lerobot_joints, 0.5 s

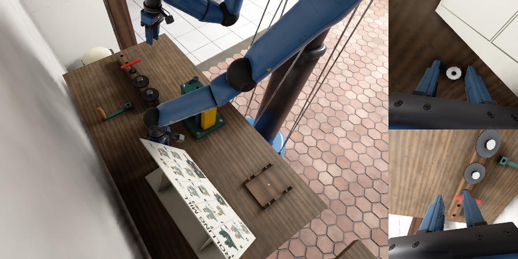R joints 15 1 123 0 -114 38, 432 -310 240, 17 -4 -99, 79 61 11, 34. L joints -15 31 38 0 -69 -36, 567 83 15, 0 -1 -100, 78 62 0, 46. Torso joints 833. Base. Camera 624 548 880, -21 -48 -85, -91 42 -1
{"right_j1.pos": 15.0, "right_j2.pos": 0.5, "right_j3.pos": 123.2, "right_j4.pos": 0.1, "right_j5.pos": -113.8, "right_j6.pos": 37.9, "right_grip.pos": 36, "left_j1.pos": -15.2, "left_j2.pos": 31.4, "left_j3.pos": 37.6, "left_j4.pos": 0.3, "left_j5.pos": -69.0, "left_j6.pos": -36.3, "left_grip.pos": 49, "t1.pos": 833.2, "forward.pos": 0.0, "left.pos": 0.0, "turn_left.pos": 0.0}

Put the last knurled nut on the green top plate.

{"right_j1.pos": 15.0, "right_j2.pos": 0.6, "right_j3.pos": 123.2, "right_j4.pos": 0.1, "right_j5.pos": -113.8, "right_j6.pos": 37.9, "right_grip.pos": 36, "left_j1.pos": -15.2, "left_j2.pos": 31.8, "left_j3.pos": 36.6, "left_j4.pos": 0.0, "left_j5.pos": -68.4, "left_j6.pos": -36.1, "left_grip.pos": 0, "t1.pos": 833.2, "forward.pos": 0.0, "left.pos": 0.0, "turn_left.pos": 0.0}
